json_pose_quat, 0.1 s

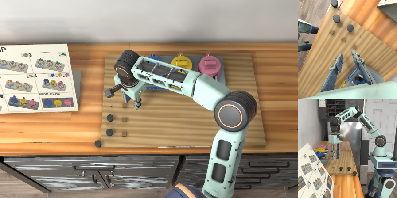R 455 234 99, 0 -1 -100, 67 74 -1, 36. Base. Camera -56 188 1239, 42 -1 -91, -1 -100 1
{"arm": {"position": [0.455, 0.234, 0.099], "rotation": [0.000, 0.361, 0.932, -0.005], "gripper": 0.036}, "base": [0.000, 0.000, 0.000]}

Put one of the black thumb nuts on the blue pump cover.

{"arm": {"position": [0.433, 0.283, 0.089], "rotation": [-0.001, 0.304, 0.953, -0.001]}}
